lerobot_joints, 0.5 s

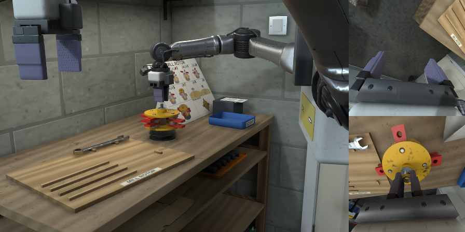R joints 108 61 -112 86 -81 85 -135, 551 -449 155, 0 0 -100, -38 -93 0, 18. L joints -32 137 37 91 129 -85 27, 516 347 352, 0 0 -100, 0 -100 0, 94. Torso joints 425. Base. Camera 214 846 404, 21 -95 -23, -98 -21 -1
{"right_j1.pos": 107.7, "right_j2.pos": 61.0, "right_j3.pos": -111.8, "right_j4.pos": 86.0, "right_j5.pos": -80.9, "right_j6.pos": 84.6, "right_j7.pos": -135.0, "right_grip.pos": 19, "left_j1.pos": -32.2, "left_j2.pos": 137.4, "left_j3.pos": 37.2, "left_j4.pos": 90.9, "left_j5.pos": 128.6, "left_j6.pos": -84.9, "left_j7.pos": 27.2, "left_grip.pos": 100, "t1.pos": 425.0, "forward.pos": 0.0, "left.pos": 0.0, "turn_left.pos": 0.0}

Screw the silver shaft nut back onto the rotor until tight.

{"right_j1.pos": 106.8, "right_j2.pos": 61.1, "right_j3.pos": -112.0, "right_j4.pos": 86.6, "right_j5.pos": -81.4, "right_j6.pos": 83.6, "right_j7.pos": -134.0, "right_grip.pos": 0, "left_j1.pos": -32.2, "left_j2.pos": 137.4, "left_j3.pos": 37.2, "left_j4.pos": 90.9, "left_j5.pos": 128.6, "left_j6.pos": -85.0, "left_j7.pos": 27.2, "left_grip.pos": 100, "t1.pos": 425.0, "forward.pos": 0.0, "left.pos": 0.0, "turn_left.pos": 0.0}
